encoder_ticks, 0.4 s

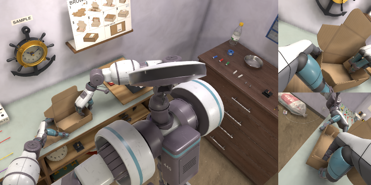R joints 80 36 -84 98 87 -53 -37, 610 18 38, 0 -4 -100, -3 100 -4, 13, tips 22 31 152, 24 74 154, 9 54 88. L joints 36 60 -51 101 132 -14 -11, 607 185 29, -2 -88 -47, -100 3 0, 119, tips 21 14 152, 30 -132 153, 5 -122 154. Torso joints 516. Base. Camera -292 508 1367, 47 -49 -74, -63 -77 11
2956,2452,1087,3159,3036,1445,1622,13,22,31,152,24,74,154,9,54,88,2459,2726,1469,3200,3546,1884,1927,119,21,14,152,30,-132,153,5,-122,154,516,0,0,2048

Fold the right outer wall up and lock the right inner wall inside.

2996,2417,1045,3157,2961,1373,1710,0,22,42,150,25,65,152,9,54,86,2462,2727,1466,3201,3544,1885,1929,105,21,9,153,30,-131,153,5,-121,154,516,0,0,2048
